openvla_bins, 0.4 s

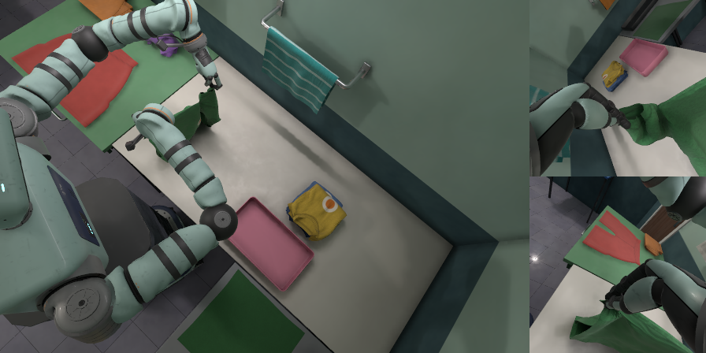R -366 -132 875, -19 40 89, -57 -79 23, 0, tips 12 33 105, 18 40 105, 3 40 106. L -170 -279 868, -10 31 95, -70 -69 15, 0, tips 8 -48 101, 17 -33 101, 2 -53 105. Base. Camera 1037, 10 -31 -95

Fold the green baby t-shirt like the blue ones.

145 155 145 126 129 121 0 128 128 128 128 128 128 128 128 128 147 155 147 128 130 130 0 128 128 128 128 128 128 128 128 128 128 128 128
